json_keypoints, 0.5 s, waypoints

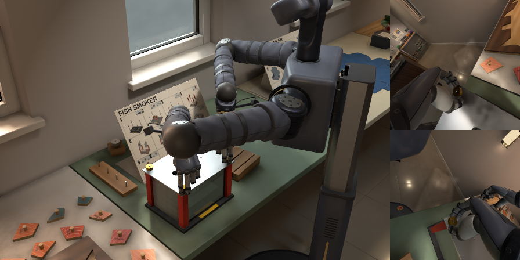R 265 109 183, -1 1 -100, -23 97 1, 16, tips 15 31 124, 25 63 126, 6 62 125, -10 40 64, -21 39 57. L 352 310 183, 0 0 -100, 53 -85 0, 33, tips 16 -23 124, 24 -70 126, 6 -71 125, -10 -40 66, -21 -39 60. Base. Camera -74 1307 1062, 30 -79 -53, -94 -35 -1
{"right": {"points": [265.6, 108.1, 303.4, 268.9, 91.2, 183.3, 260.6, 126.5, 183.6], "thumb": [14.6, 31.4, 123.8], "index": [24.7, 63.2, 125.5], "middle": [6.1, 62.1, 124.9], "ring": [-9.9, 40.2, 63.6], "little": [-21.2, 39.2, 57.4]}, "left": {"points": [352.5, 310.5, 303.2, 366.1, 288.0, 183.2, 338.0, 332.8, 183.3], "thumb": [15.7, -22.6, 124.2], "index": [23.9, -70.5, 125.6], "middle": [6.1, -70.5, 125.3], "ring": [-9.9, -40.4, 65.7], "little": [-21.1, -38.7, 59.6]}, "base": [0.0, 0.0, 0.000]}

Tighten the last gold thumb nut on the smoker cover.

{"right": {"points": [265.0, 109.2, 303.6, 266.6, 98.7, 183.6, 262.3, 119.5, 183.6], "thumb": [17.7, 56.1, 114.9], "index": [21.3, 47.3, 120.5], "middle": [5.1, 49.1, 120.0], "ring": [-9.8, 40.3, 58.9], "little": [-20.9, 40.2, 53.3]}, "left": {"points": [352.5, 310.5, 303.3, 366.1, 288.0, 183.2, 338.0, 332.7, 183.3], "thumb": [15.9, -22.6, 124.9], "index": [23.8, -70.4, 125.6], "middle": [6.2, -70.2, 125.5], "ring": [-9.9, -40.3, 65.3], "little": [-20.7, -38.8, 59.7]}}
